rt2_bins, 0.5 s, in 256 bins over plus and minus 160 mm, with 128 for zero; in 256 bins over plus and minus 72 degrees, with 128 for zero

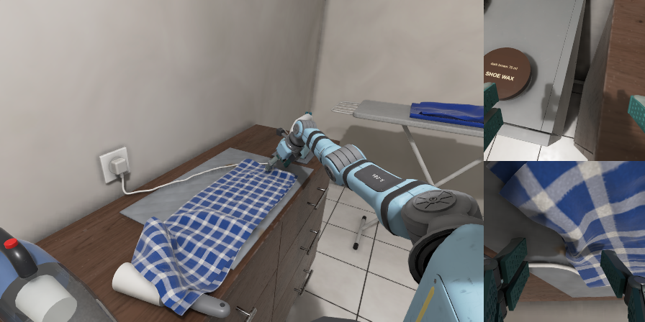R 387 -774 41, 42 -40 -81, 62 78 -7, 75. L 557 211 130, 68 0 -73, 0 -100 0, 120. Camera 229 183 512, 27 -86 -43, -95 -31 2

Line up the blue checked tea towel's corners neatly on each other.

0 128 128 118 128 128 128 96 128 128 128 128 128 128 0
